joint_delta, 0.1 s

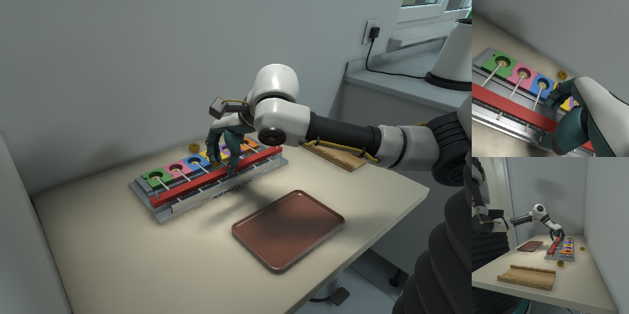R joints -1 19 105 -8 -75 56, 431 -389 59, 9 6 -99, 66 -75 2, 42, tips 15 18 124, 24 75 125, 7 76 125, -10 41 60, -22 41 54. Torso joints 426. Base. Camera 353 166 425, 8 -85 -53, -99 -10 2

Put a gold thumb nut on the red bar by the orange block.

R556549462568489429501t500500500i500501500m500500500r500500503l501499503 B500500500
